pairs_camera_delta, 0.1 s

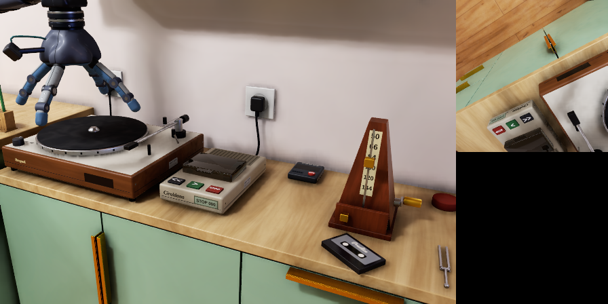R -281 -77 803, -1 93 36, 18 -36 92, 150, tips 0 -113 127, 114 0 129, 0 114 129, -114 0 129. Base. Camera 460, 1 -93 -36

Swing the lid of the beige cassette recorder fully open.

position x=+1 y=+0 z=+0 rotation rx=+0.0 ry=+0.0 rz=+0.1 thumb thumb_x=+0 thumb_y=+0 thumb_z=+0 index index_x=+0 index_y=+0 index_z=+0 middle middle_x=+0 middle_y=+0 middle_z=+0 ring ring_x=+0 ring_y=+0 ring_z=+0 | base forward=+55 left=+19 turn_left=+0.0
